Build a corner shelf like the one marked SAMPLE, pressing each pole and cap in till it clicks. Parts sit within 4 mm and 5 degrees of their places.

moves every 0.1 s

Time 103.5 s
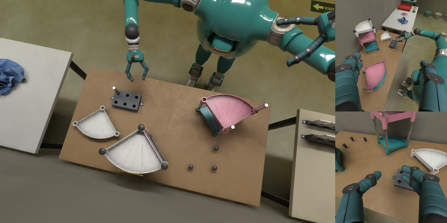C577 R456743357504556417400499495044t500469646i512530647m488530647e453723479 L598639346418557492491500600126t500575645i512426647m488426647e672674336

R457521501500519500500
R457521501500519500500
R456521500500518500500
R456522500500517500500
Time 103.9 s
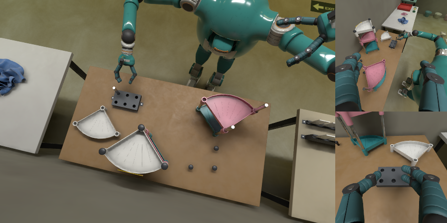C577 R436752357481556419402500522044t500469646i512530647m488530647e454727479 L598639346419557492491500600126t500575645i512426647m488426647e672674336

R460521500500515500500
R467517499500512500500
R477512498500507500500
R487509498500504501500
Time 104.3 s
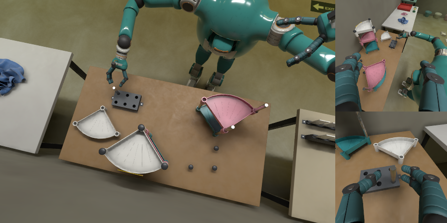C577 R423759356470556423407500536044t500469646i512530647m488530647e455733475 L598639346419557492491500600126t500575645i512426647m488426647e672674336

R494505498
R498501499500501500500
hold
hold
hold
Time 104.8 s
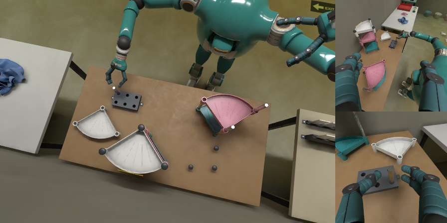C577 R422760356469556423407500538044t500469646i512530647m488530647e455735474 L598639346419557492491500600126t500575645i512426647m488426647e672674336

R498508495t500505500i500494499m500495500
R496515490
R496515489t500505500i500494500m500495500
R496510492t500505500i500495500m500495500
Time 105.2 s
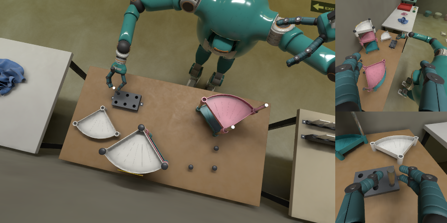C577 R421765352469556423407500538034t500474646i512525647m488525646e455738471 L598639346419557492491500600126t500575645i512426647m488426647e672674336

R498506496t500505500i500495500m500495500
Rt500505500i500495500m500495500
Rt500505500i500495500m500495500
Rt500505500i500495500m500495500
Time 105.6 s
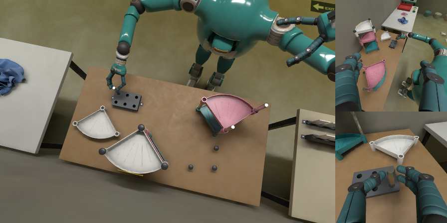C577 R421766351469556423407500538022t500480646i512519647m488520647e455739469 L598639346419557492491500600126t500575645i512426647m488426647e672674336

Rt500505500i500495500m500495500
Rt500505500i500495500m500495500
Rt500505500i500495500m500495500
Rt500501500i500499500m500495500
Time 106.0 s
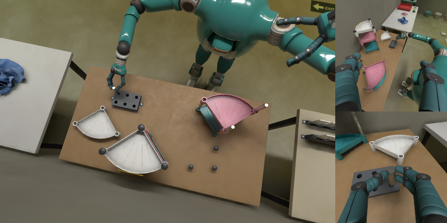C577 R421766351469556423407500538014t500485646i512515647m488515647e455739469 L598639346419557492491500600126t500575645i512426647m488426647e672674336

Rm500498500
Rt500507497i500494498m500496498
Rt500514494i500490496m500492496
R500499500t500518492i500486495m500489495
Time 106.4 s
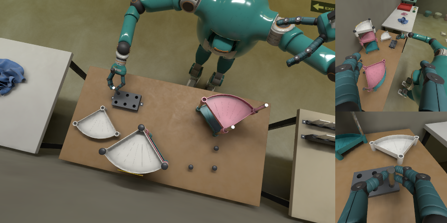C577 R421766351469556423407500538011t500486645i512515647m488514646e455739469 L598639346419557492491500600126t500575645i512426647m488426647e672674336

R500492500
R500483500i500487495m500489496
R500476500
R500473499
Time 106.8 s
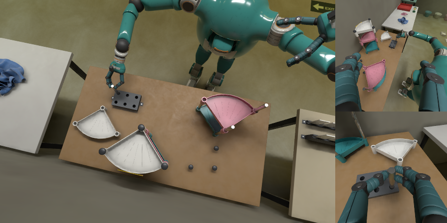C577 R421758351469556423407500538011t500487645i512514647m488514646e454735470 L598639346418557492491500600126t500575645i512426647m488426647e672674336

R504476498500499500500e497490498
R510480497500497500500e498492499
R520481496500493500500e498491501
R528480494500490500500
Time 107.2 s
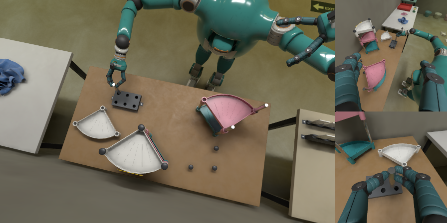C577 R427749350474556421405500531011t500487645i512514647m488514646e453731469 L598639346419557492491500600126t500575645i512426647m488426647e673674336

R535477492500486500500
R540476490500484500500
R540476490500483500500
R539478491501482500500
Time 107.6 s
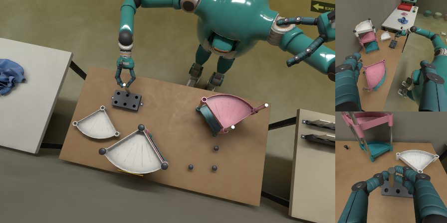C577 R445739346493556418400499507011t500487645i512514647m488514646e451725468 L598639346419557492491500600126t500575645i512426647m488426647e672674336

R538478491501482500500
R537479491500482500500
R537480491500482499500
R537479491500482499500
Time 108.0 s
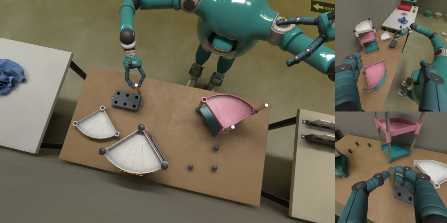C577 R462730343516557419402499480011t500487645i512514647m488514646e450722462 L598639346419557492491500600126t500575645i512426647m488426647e672674336

R538478490500482500500
R540478490500482500500
R541477489501482500500
R542476489501482500500
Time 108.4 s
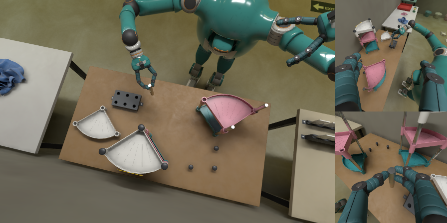C577 R480720339537558427411499454011t500487645i512514647m488514646e449721449 L598639346419558492491500600126t500575645i512426647m488426647e672674336

R542475489500483500500 L500500500
R543475490500484499500
R543474490500485499500
R543474490500487500500
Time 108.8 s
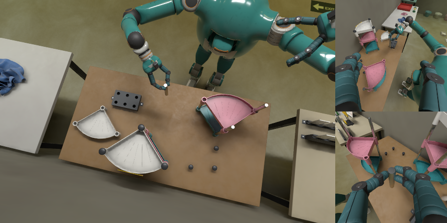C577 R499709335553558438425499434011t500487645i512514647m488514646e451719432 L598639346419558492491500600126t500575645i512426647m488426647e672674336

R543474490500488500500t500514493i500486494m500488495
R544474490500489500500
R545476491500490500500
R546479492500491500500
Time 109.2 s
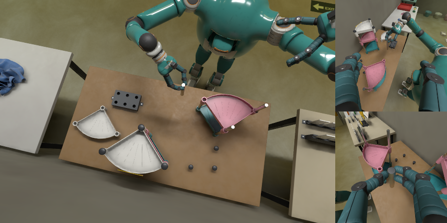C577 R519698332562559448436499423010t500486645i512514646m488513646e456714415 L598639346419558492491500600126t500575645i512426647m488426647e672674336

R548485492500492499500
R548491492500493499500
R546498493500495500500
R540505494500496500500
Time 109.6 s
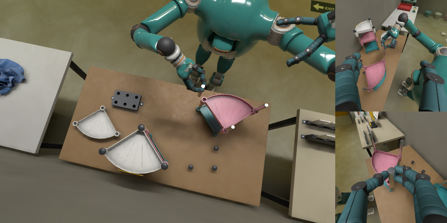C577 R540695329567559454444499417010t500486645i512514646m488513646e464710402 L598639346419558492491500600126t500575645i512426647m488426647e672674336

R529513496500497500500
R517518497500498500500
R508517499
R502513500
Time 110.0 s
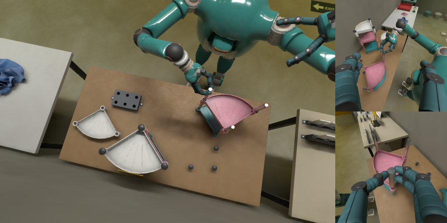C577 R547702328568559456446499416010t500486645i512514646m488513646e467713398 L598639346419557492491500600126t500575645i512426647m488426647e672674336

R500507500
hold
hold
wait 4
R500505499500500501500
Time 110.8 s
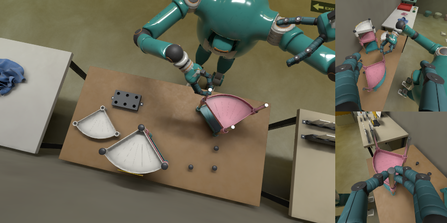C577 R547703328568559456446499416010t500486645i512514646m488513646e467714399 L598639346419557492491500600126t500575645i512426647m488426647e672674336

R500509498500500503500
R500510499
R500509500
R500511500
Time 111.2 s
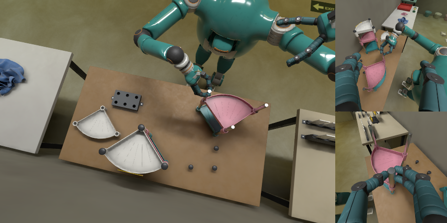C577 R547707327566560456446498416010t500486645i512514646m488513646e467716399 L598639346419557492491500600126t500575645i512426647m488426647e672674336

R500511500
R500511500
R499509500
R499505500
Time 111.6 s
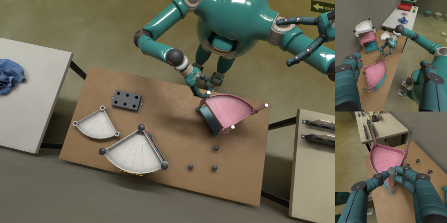C577 R547712327566560456446498416010t500486645i512514646m488513646e467719400 L598639346419557492491500600126t500575645i512426647m488426647e672674336

R500502500
hold
hold
Rt500507498i500493498m500494498
R500501500t500501500i500499500m500499500
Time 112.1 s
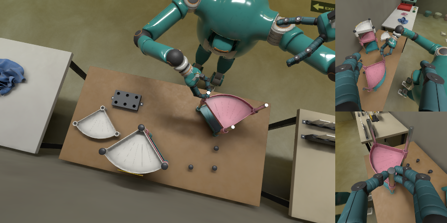C577 R547712327566560456446498416011t500486645i512514646m488513646e467719400 L598639346418557492491500600126t500575645i512426647m488426647e672674336

Rt500499500i500502500m500502500
Rt500498500i500503500m500503500
Rt500497500i500504500m500504500
R500498500t500492500i500507500m500508500
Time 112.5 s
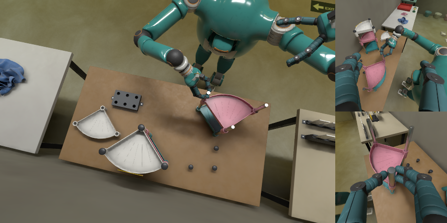C577 R547712327566560456446498416016t500484645i512517647m488516646e467719400 L598639346419557492491500600126t500575645i512426647m488426647e672674336

R500485500
R499473499
R496476493
R493487488t500499500
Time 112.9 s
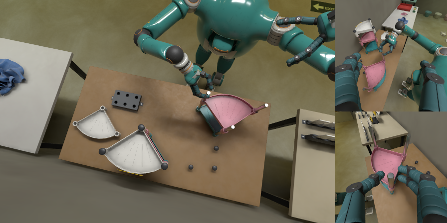C577 R546704326566560456446498416029t500477645i512523647m488523646e468714398 L598639346418557492491500600126t500575645i512426647m488426647e672674336

R492498488
R494505492
R497511496
R499513498501500501500
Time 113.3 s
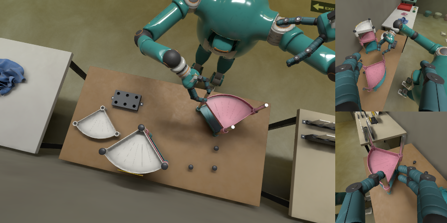C577 R543706322566560456446498416030t500476645i512523647m488523646e468715397 L598639346419557492491500600126t500575645i512426647m488426647e672674336

R499514499503500502500
R498518499
R498518499503500503500t500498501
R497516498502500503500
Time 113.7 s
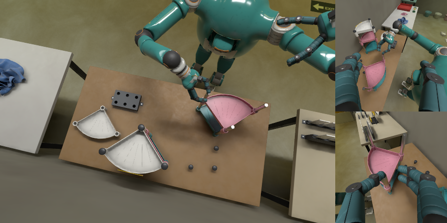C577 R544706323567561457446500416028t500478644i512523647m488523646e469715397 L598639346418557492491500600126t500575645i512426647m488426647e673674336

R499506498500500502500t500497502
R500497500498500501500t500497502
R502491501497500501500t500497502
R503489504
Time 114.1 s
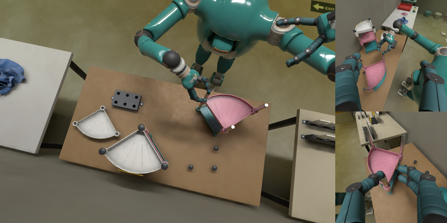C577 R543705322567560456446499416031t500475646i512523647m488523646e468714397 L598640345419558492491500600126t500575645i512426647m488426647e672674336

R507494511t500501500
R510505515
R507520511t500502499
R503531504
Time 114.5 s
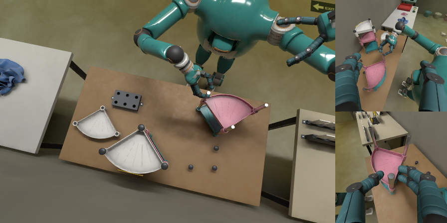C577 R547707327566560455446497416031t500476646i512523647m488523646e467716399 L598639346418557492491500600126t500575645i512426647m488426647e672674336

R501523501
R500509500
hold
hold
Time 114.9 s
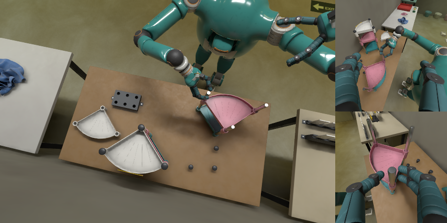C577 R547713327567560456446498416030t500476646i512523647m488523646e466720401 L598639346418557492491500600126t500575645i512426647m488426647e672674336

R500500500
hold
Rt500504500i500495500m500497501
R500501500t500505500i500494500m500496501
Rt500505500m500496500
Rt500505500i500494500m500494500
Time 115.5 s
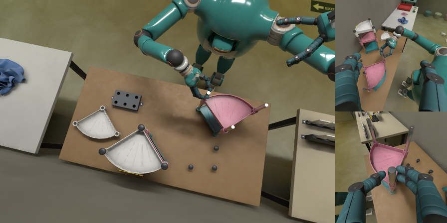C577 R547713327567560456446498416022t500480646i512518647m488520647e466720401 L598639346418557492491500600126t500575645i512426647m488426647e672674336

R501501500t500505500i500494500m500494500
Rt500505500i500494500m500495500
Rt500505500i500499500m500494500
R500500500t500502499i500497499m500498499
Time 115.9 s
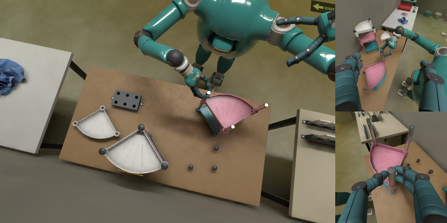C577 R547713327566560456446498416012t500486645i512514647m488514647e466720401 L598639346419557492491500600126t500575645i512426647m488426647e672674336

Rt500506497i500493497m500494498
Rt500511495i500489496m500491496
Rt500513494i500488495m500490495
R500496500m500490496
R500493500i500489496
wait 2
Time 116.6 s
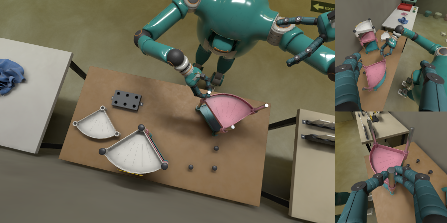C577 R547712327566560456446498416011t500486645i512514647m488514646e467719400 L598639346418557492491500600126t500575645i512426647m488426647e672674336

hold
R499503500t500506498i500494498m500495499
R499506500t500501500i500499500m500499500
Rt500498500i500502500m500501500
